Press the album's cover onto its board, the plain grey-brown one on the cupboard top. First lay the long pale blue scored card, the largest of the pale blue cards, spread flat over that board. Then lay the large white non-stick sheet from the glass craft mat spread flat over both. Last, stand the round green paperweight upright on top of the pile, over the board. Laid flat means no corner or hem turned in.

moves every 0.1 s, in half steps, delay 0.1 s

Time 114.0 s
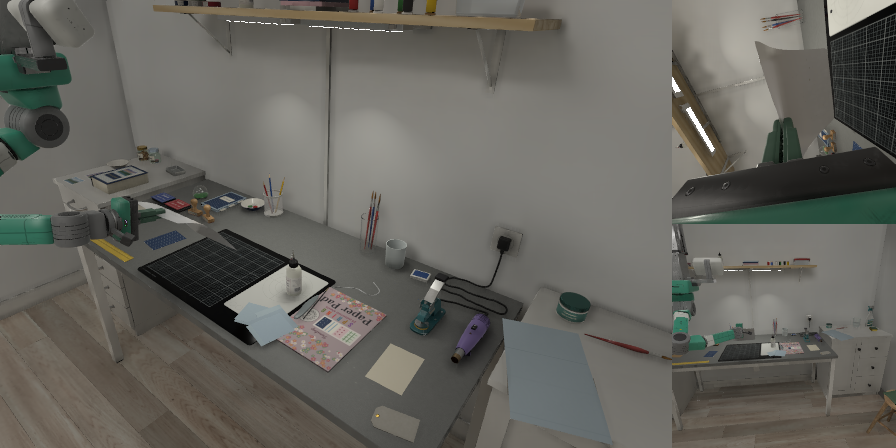C528 R386631503560518578489598486001e264615456

B520500500
B526501500
B531501500
B536500500
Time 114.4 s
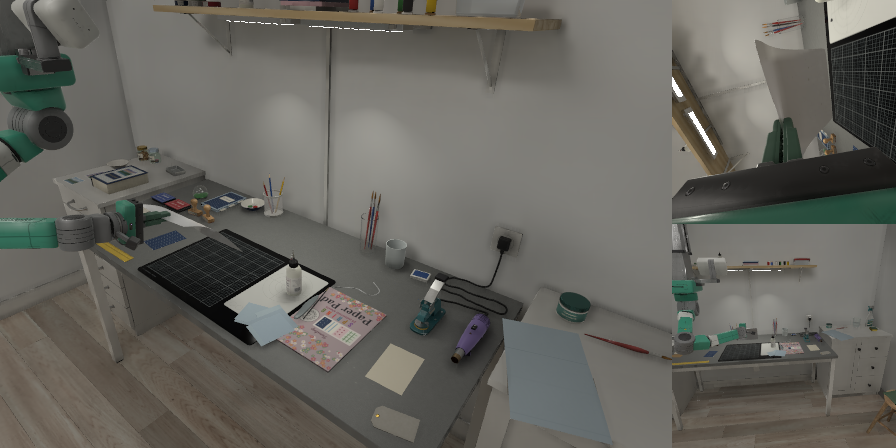C528 R392631499560518578489598486001e270615451

B541500500
B546501500
B550501501
B554501501
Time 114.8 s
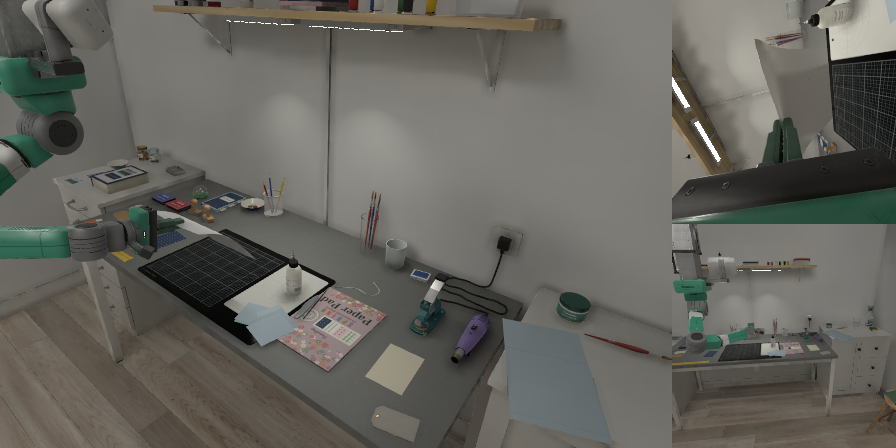C528 R405631489560518578489598486001e284615441

B558501500
B562501500
B565501500
B568502500
